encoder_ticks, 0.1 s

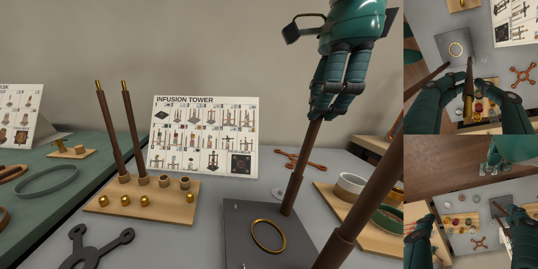R joints 20 124 20 127 -45 92 137, 250 -303 1164, 0 -1 -100, 0 100 -1, 126, tips 0 -75 146, 12 74 147, -12 74 147. L joints 113 14 -85 58 -72 86 60, 479 -112 1022, 0 0 -100, 99 -12 0, 12, tips 0 15 144, 12 -16 146, -12 -13 145. Torso joints 482. Base. Head 15 23. Camera 197 25 1074, 89 24 -39, 27 -96 0
2277,3460,2272,3496,1541,3093,3603,126,0,-75,146,12,74,147,-12,74,147,3337,2203,1084,2710,1226,3026,2728,12,0,15,144,12,-16,146,-12,-13,145,482,0,0,2048,2223,2309

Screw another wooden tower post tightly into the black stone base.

2278,3460,2272,3496,1541,3093,3603,126,0,-75,146,12,74,147,-12,74,147,3349,2206,1061,2710,1249,3016,3046,11,0,15,144,12,-16,146,-12,-12,145,482,0,0,2048,2223,2309
